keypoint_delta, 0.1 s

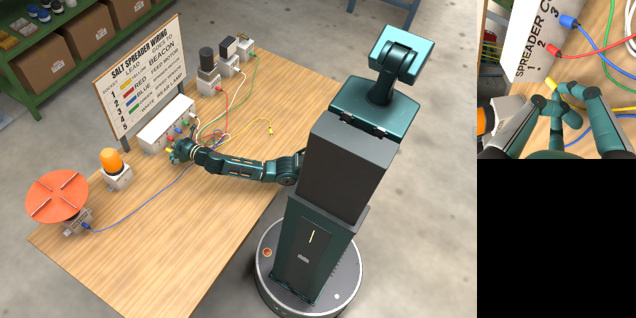R -259 1275 906, -58 70 42, 56 72 -41, 16, tips 0 28 104, 9 5 151, -9 5 151. Base. Camera 1320, 0 83 56, 100 0 0

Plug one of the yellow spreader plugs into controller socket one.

R488499509509513495493491507t500500500i491496495m509495495
